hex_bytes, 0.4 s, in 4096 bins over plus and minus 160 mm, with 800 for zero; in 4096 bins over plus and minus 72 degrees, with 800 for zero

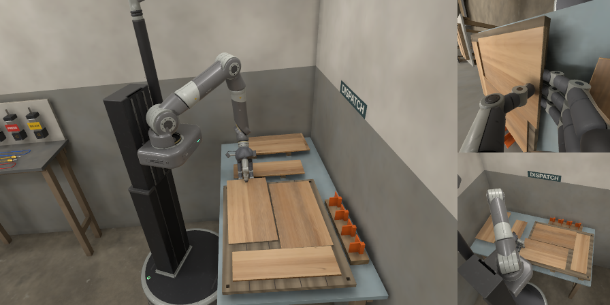R 7 963 1243, 0 72 -70, 0 70 72, 4, tips 0 -9 171, 30 18 180, 0 18 180, -30 18 180. Base. Camera 1041, -5 53 84, 100 9 0

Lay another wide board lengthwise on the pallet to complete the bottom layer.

7FD7ED8237D07FE801FDC80074383A80091E88180092C88E800917879800800800
